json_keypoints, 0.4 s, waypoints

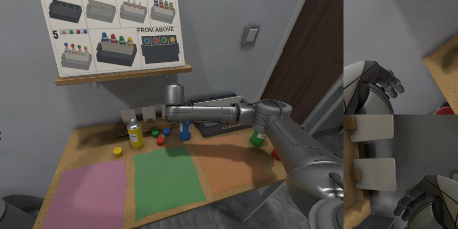R 721 -243 135, 25 -70 -67, 94 33 0, 27, tips 15 30 134, 25 73 135, 6 74 135, -11 75 131. L 488 398 249, -3 14 -99, -99 -15 1, 69, tips 12 -8 134, 25 -93 135, 6 -93 135, -11 -94 131. Base. Head -15 38. Camera 138 -21 545, 76 -20 -62, -26 -97 0
{"right": {"points": [691.1, -158.8, 215.1, 698.2, -250.7, 134.8, 742.9, -234.9, 134.7], "thumb": [15.2, 30.0, 134.1], "index": [24.9, 73.0, 135.3], "middle": [6.1, 74.1, 135.1], "ring": [-11.1, 74.5, 131.4]}, "left": {"points": [491.7, 381.3, 367.3, 444.5, 391.2, 248.8, 532.4, 404.4, 248.2], "thumb": [11.6, -8.2, 134.0], "index": [24.6, -93.1, 135.0], "middle": [6.3, -93.5, 135.3], "ring": [-11.2, -93.7, 131.1]}, "base": [0.0, 0.0, 0.000], "head": [-0.262, 0.663]}

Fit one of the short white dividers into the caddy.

{"right": {"points": [760.9, -147.0, 198.7, 739.3, -237.2, 118.8, 787.9, -235.8, 118.9], "thumb": [15.2, 28.0, 134.1], "index": [25.1, 73.2, 135.3], "middle": [6.1, 73.1, 135.1], "ring": [-11.1, 73.0, 131.4]}, "left": {"points": [491.7, 381.6, 367.2, 444.4, 391.3, 248.7, 532.6, 404.5, 248.1], "thumb": [11.9, -7.7, 134.0], "index": [24.6, -93.0, 135.0], "middle": [6.3, -93.0, 135.4], "ring": [-11.1, -93.6, 131.1]}, "base": [-0.1, 0.0, 0.000]}
